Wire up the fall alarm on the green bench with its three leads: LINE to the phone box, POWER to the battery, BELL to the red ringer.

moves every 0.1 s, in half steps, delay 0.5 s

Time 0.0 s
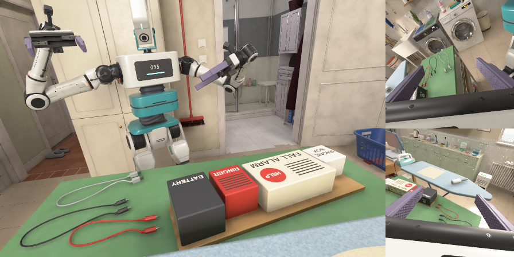C522 R396486406554532423418502443128e321529457 L503527450413538469484539591128e555544533

hold
B504500502
B515500506
B530500512
B543501517
B552501521
B557501522
R502500499 B557501522
B552501521
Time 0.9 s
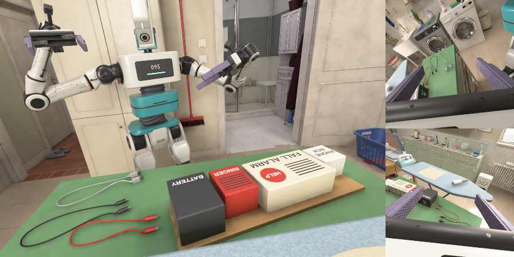C522 R402486400556532423419502442128e326529449 L508527446414538467483539590128e558544529

B543501518
B531501513
B517500507
R495498504
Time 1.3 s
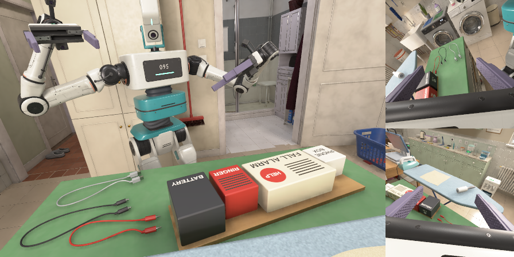C522 R425486377561532427423502436128e345529422 L527527430416538462477538589128e571544517

hold
hold
hold
hold
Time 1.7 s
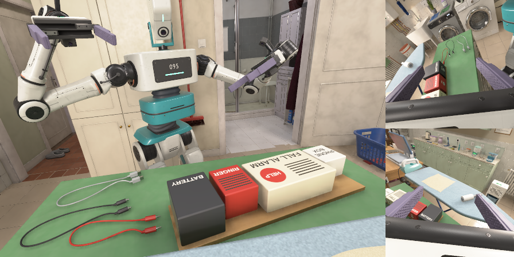C522 R439486365564532430426502433128e356528407 L539528421417538458473538588128e579544511

hold
R500510497501496502460 L500504500502496499460
R499522493504490505460 L501508502503492497460
R497540487508482509460 L501514502507484496460
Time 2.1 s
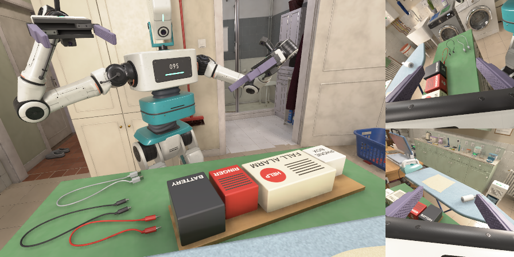C522 R439486365564532430426502433128e357529406 L539527422417538458473539588128e580544511

R496556483511476512460 L504518499512476495460
R494570487512474514460 L504522502515474493460
R493580495513472515460 L505526503516472494460
R495584510513470518465 L505526503516470494460
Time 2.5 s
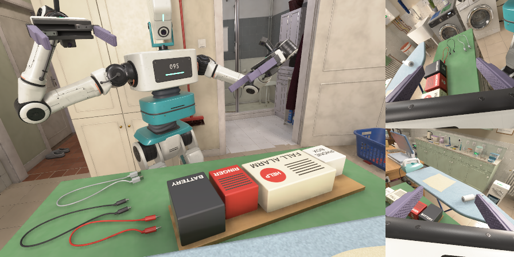C522 R439488364566534433428502430127e358531406 L539528422419539456471538588124e580544512

R497584524511470519500 L505524503516470497469
R499586533509470519500 L507526505516470497500
R500588537507470520500e501530523 L507526505517470498500
R499586538507470520500e485514532 L505524506517470498500
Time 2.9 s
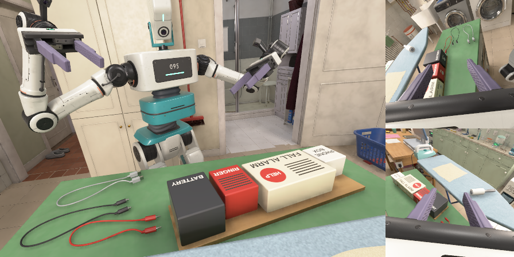C522 R438503362574546451444502417046e361541407 L540533422431548446455530584062e582543520

R496584538507470520500e473502536 L505524506517470501500
R496584535506470522500e475498532 L505524506517470501500
R498584534503470521500e484500524 L505526506518472503500
R498584531503470521500e480492523 L505524506517472504500
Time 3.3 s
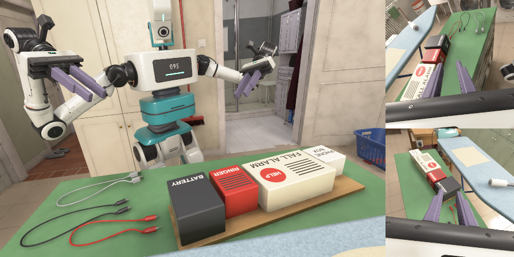C522 R437523368575560472465501406030e362549411 L541539423446557438437521574031e583541528

R497584527503470521500e479486518 L505524506515470505500
R495584525500470521500e486490512 L505522506515472505500
R494584524499470520500 L504520505512476505500
R494584527497470521500 L501514504508484503500
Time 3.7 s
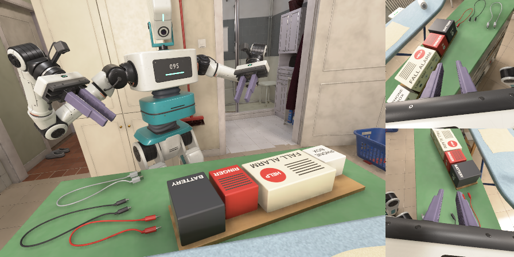C522 R437539375570571489484500401030e358550417 L542544424459564435423513562031e584539531

R495580534494470521500 L500508503505492503500
R496576544494470521500
R494572551496470520500 L500500500500498500500
R491562553493472517500
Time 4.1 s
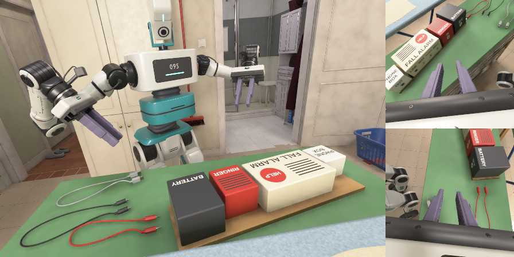C522 R436561382557582507511500401030e355548422 L543550425471571435410502543031e584538531

R491552550492476515500
R492536536495482512500
R494520521498490507500
R498508510500496503500
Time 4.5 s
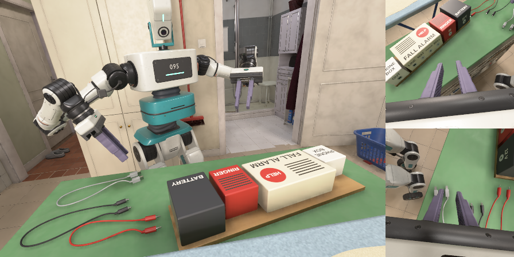C522 R435576390542589514531500405030e354548423 L543551426473572436408500539031e584538531

R500502503
hold
hold
R512518492500500500493
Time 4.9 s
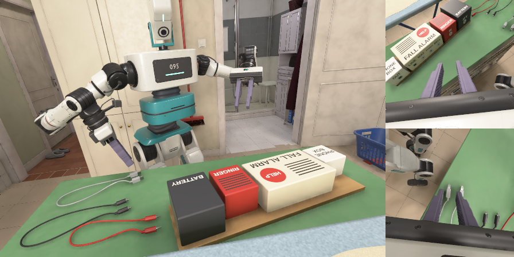C522 R433586399531594516547500412030e352548426 L543550426473572436408500539031e584538531

R525536486
R535550485500502500500
R538556488
R527542506499502498500
R512528526
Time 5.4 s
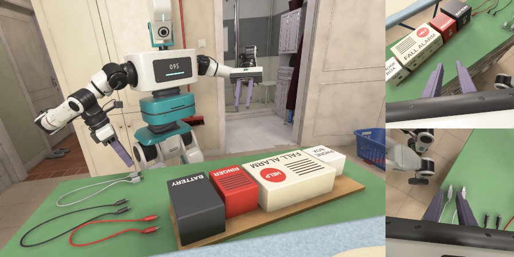C522 R433588400530594516548500412030e352548426 L543550426473572436408500539031e584538531

R509532537 L502504499
R507532544506500498478 L502502499
R506532537
hold
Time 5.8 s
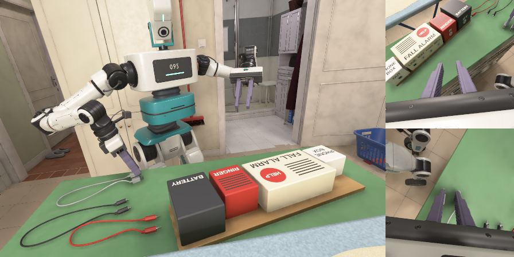C522 R439597397529594516547501412022e354546421 L543550426473572436408500539031e584538531

R505532524
hold
hold
hold
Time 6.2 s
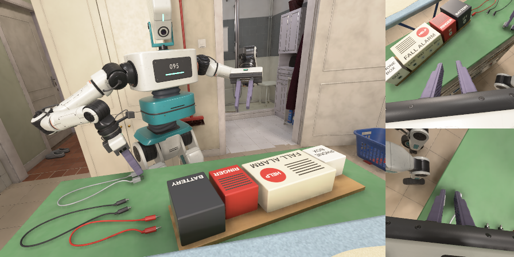C522 R440597400529595513547498412021e354547422 L543551426473572436408500539031e584538531

hold
R512526505
R511518504
R503500500
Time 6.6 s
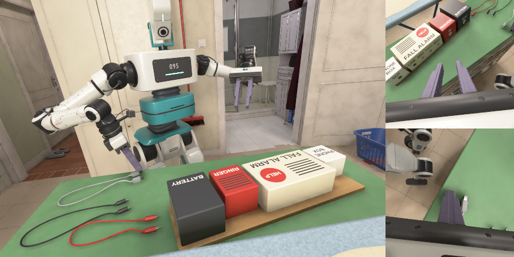C522 R439597403528595515547500412000e353547423 L543550427473572435408500539031e584538531

R493480495502502496530
R480462489
R473454487500500497500
R475466487
R481480490
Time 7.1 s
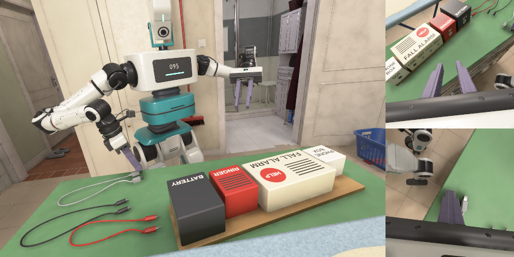C522 R439597403528595515547500412000e353547423 L543551426473572436408500539031e584538531

R490490495
hold
hold
hold
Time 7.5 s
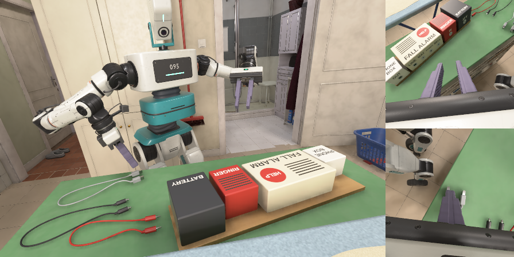C522 R435589400530594516546500411012e352547426 L543550426473572436408500539031e584538531

hold
hold
R509512508500498500493
R522524516
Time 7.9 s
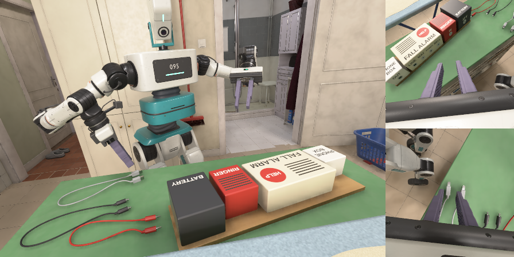C522 R433587399530594516546500411030e352547426 L543550426473572436408500539031e584538531

R533534522500498500500
R537540524500496500500
R529540518
R516536510
R507530505
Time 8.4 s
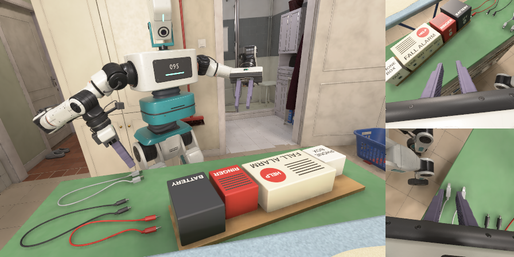C522 R435590401530594516547500412030e352547425 L543550426473572436408500539031e584538531

R503522503
hold
hold
R500504500500500500477
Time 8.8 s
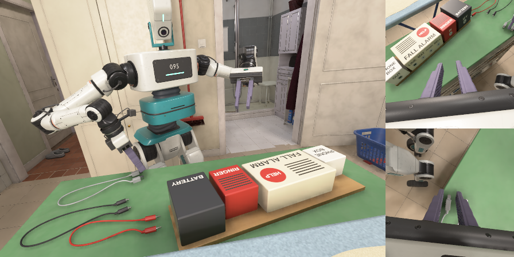C522 R441598405529594517549500413030e353547423 L543550426473572436408500539031e584538531

hold
hold
hold
hold
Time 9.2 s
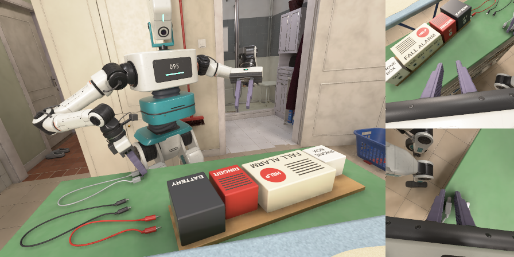C522 R441601405529594517549500413023e353547424 L543550426473572436408500539031e584538531

hold
R502500493 L499500496501496502500
R505496482500502500500 L496502490503490503500
R513484470504506502500 L494502481505482506500
R519472464510512505500 L493502477506474510500
R532466470514518507500 L493502474506470510500
R544466480515520508500 L490502474505470512500
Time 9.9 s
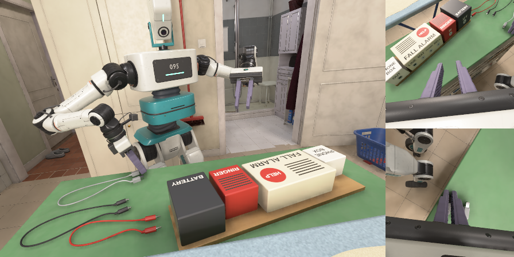C522 R442601405529594517549500413007e353547423 L543550426473572436408500538031e584538531

R557464495517524507500 L489502472503468513500
R569460512519528507500 L491502471503466513500
R572462519519528507500e581532456 L491502471505466514500
R574466515521526506500e577518457 L491502471503466516500
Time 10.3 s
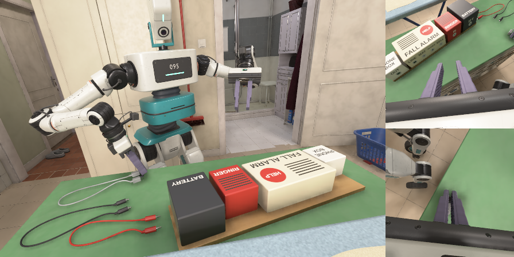C522 R445597399528594519543506410007e359544412 L542551422479573435403493523031e584539523

R578472504524528503500e570502458 L491502471502466514500
R584476493523528502500e572502464 L491502471499466514500
R588478485523528502500e576510474 L489502469496466514500
R588480485523528499500 L491502471496466514500
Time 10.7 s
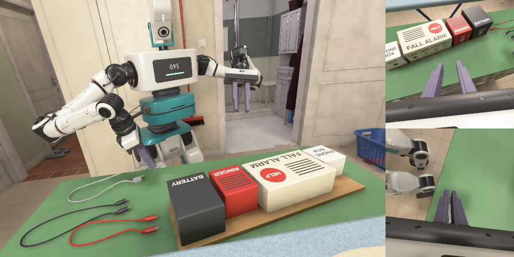C522 R456590399526593526526519405007e371549403 L540551416488574433401484501031e582540516

R586482483521528497500 L492504473496466514500
R588480482521530497500 L496506471496466514500
R591480482522530494500 L502512475495466512500
R589480481522528494500 L506518476493466514500
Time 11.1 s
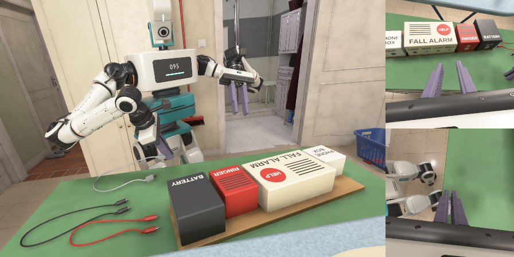C522 R476583399529588538503539408007e392552393 L538552409498573432408471472031e578543503

R589478481520528493500 L509518477492466512500
R589478481519530491500 L511518480492470509500
R589480481521530490500 L507514486492478507500
R591478479521530487500 L503508492495486504500e498500494
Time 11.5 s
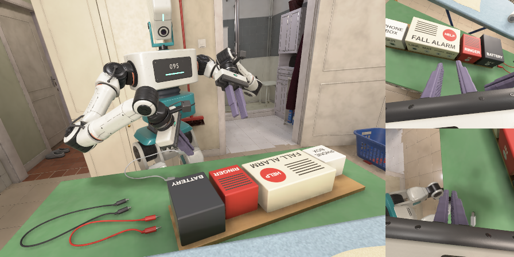C522 R496578396539580546484555418007e408554391 L537553402509572431422461450031e573546495

R591478476519530486500 L502504496498492501500e505492496
R590478475518530487500
R585478476517528486500
R578480480514526485500 L500500500
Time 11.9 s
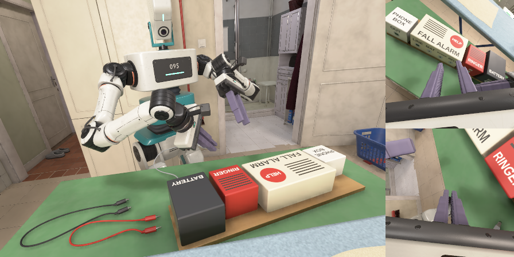C522 R513574393550571549472567431007e417555390 L538557398518569430438453437031e569549492

R559486483511520488500
R539490487506514492500
R520494493503508495500e511508509
Re505506506
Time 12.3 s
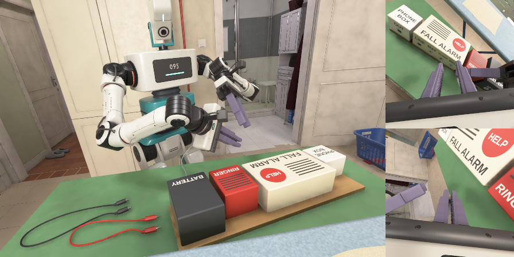C522 R534569388566559547465579450007e428556392 L539558397522568430444450434031e569549491

hold
hold
hold
L504510489
